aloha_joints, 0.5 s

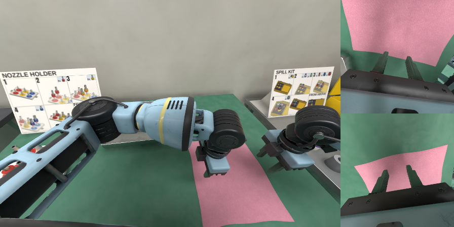R joints 108 74 -87 128 -94 89 -42, 385 -334 69, 1 -1 -100, -99 -11 -1, 46. L joints 109 -5 -89 96 84 -93 17, 361 -111 67, 0 1 -100, -99 -11 0, 46. Torso joints 424. Base. Head 3 43. Camera 187 4 478, 73 4 -68, 5 -100 0
[1.901, -0.084, -1.547, 1.670, 1.472, -1.625, 0.290, 0.42, 1.890, 1.289, -1.515, 2.234, -1.640, 1.550, -0.737, 0.42, 0.424, 0.000, 0.000, 0.000, 0.049, 0.749]

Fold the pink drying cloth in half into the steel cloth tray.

[1.881, -0.085, -1.563, 1.662, 1.451, -1.609, 0.283, 0.42, 1.864, 1.280, -1.527, 2.231, -1.668, 1.528, -0.728, 0.42, 0.424, 0.000, 0.000, 0.000, 0.049, 0.749]
